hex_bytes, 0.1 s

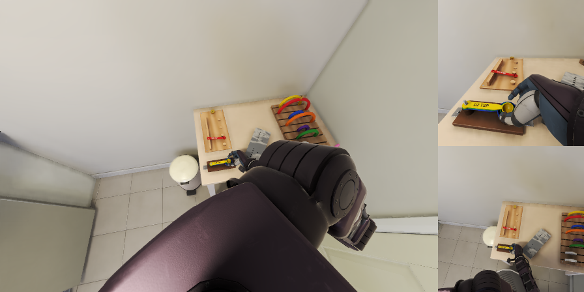R 50 668 280, -67 74 4, 4 -2 100, 17, tips 12 19 105, 13 60 106, 6 37 58, -9 33 53, -18 32 49. Base. Head -40 62. Camera 704, 0 88 47, 100 0 0

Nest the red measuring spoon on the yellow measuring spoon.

82B8027D1800800800CA78008008008008008008008008008018068137F97FF80D800800800800800
